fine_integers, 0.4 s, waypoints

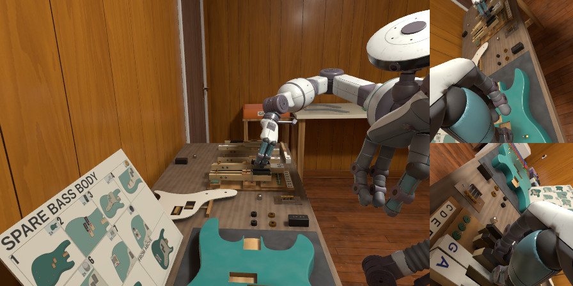R 604 -169 80, 36 11 -93, -4 99 10, 6, tips 21 45 153, 33 71 154, 8 71 154. L 382 499 264, 24 24 -94, -40 91 13, 20, tips 21 -38 153, 34 -78 154, 9 -78 155. Base. Camera 551 972 490, 19 -94 -28, -98 -19 -4
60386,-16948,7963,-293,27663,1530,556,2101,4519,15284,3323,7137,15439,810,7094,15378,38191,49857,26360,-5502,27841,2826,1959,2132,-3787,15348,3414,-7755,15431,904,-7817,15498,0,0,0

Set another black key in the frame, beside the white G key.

60382,-16972,8040,-308,27661,1586,780,2108,4410,15286,3326,7235,15432,818,7197,15381,38216,49786,26331,-5545,27844,2784,2085,2131,-3796,15348,3434,-7726,15436,902,-7823,15495,-11,12,1
